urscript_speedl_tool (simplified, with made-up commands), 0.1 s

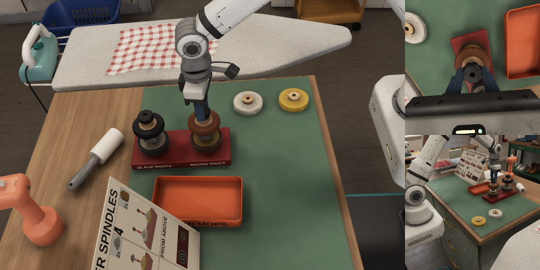R -77 727 700, 0 100 0, -18 0 -98, 36. Base. Camera 903, -8 76 65, 99 10 0

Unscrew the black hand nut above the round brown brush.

speedl(in_tool([0.001, 0.001, 0.000, 0.04, -0.07, -0.01]), a=5)
rq_move(146)
set_base([0.000, 0.000, 0.00])
